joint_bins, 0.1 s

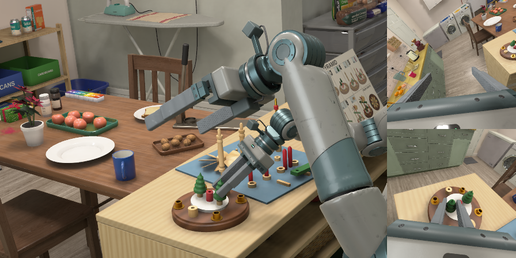R joints 38 20 -50 109 -153 67 14, 670 27 87, 61 48 -63, 68 -72 10, 30. L joints -9 74 64 129 -98 91 0, 458 554 491, 86 1 -52, -21 -91 -36, 128. Torso joints 747. Base. Camera -105 1473 876, 47 -81 -35, -88 -47 -9

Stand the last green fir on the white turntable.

127 128 128 127 127 127 128 39 128 128 128 128 128 128 128 255 128 128 128 128
